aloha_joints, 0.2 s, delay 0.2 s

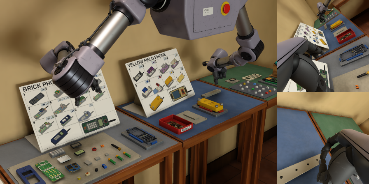R joints -8 33 71 0 -43 65, 372 -612 67, 0 -1 -100, 59 -81 0, 1, tips 15 34 108, 22 57 110, 5 44 64, -12 41 57, -27 39 52. L joints -18 53 125 90 -68 -58, 319 281 249, 0 -17 -98, -18 97 -17, 96, tips 15 12 123, 26 -105 124, 5 -106 125, -16 -106 122, -40 -102 103. Torso joints 692. Base. Camera -832 924 767, 73 -58 -36, -63 -78 -3
[-0.309, 0.928, 2.179, 1.564, -1.192, -1.017, 1.00, 0.015, 0.012, 0.123, 0.026, -0.105, 0.124, 0.005, -0.106, 0.125, -0.016, -0.106, 0.122, -0.040, -0.102, 0.103, -0.138, 0.581, 1.234, -0.007, -0.756, 1.127, 0.01, 0.015, 0.034, 0.108, 0.022, 0.057, 0.110, 0.005, 0.044, 0.064, -0.012, 0.041, 0.057, -0.027, 0.039, 0.052, 0.692, 0.000, 0.000, 0.000]

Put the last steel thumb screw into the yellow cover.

[-0.310, 0.929, 2.179, 1.563, -1.191, -1.017, 1.00, 0.015, 0.012, 0.123, 0.026, -0.105, 0.124, 0.005, -0.106, 0.125, -0.016, -0.106, 0.122, -0.040, -0.102, 0.103, -0.313, 0.467, 1.518, -0.182, -0.897, 1.253, 0.00, 0.017, 0.045, 0.102, 0.021, 0.044, 0.102, 0.005, 0.045, 0.062, -0.012, 0.042, 0.056, -0.027, 0.039, 0.052, 0.692, 0.000, 0.000, 0.000]
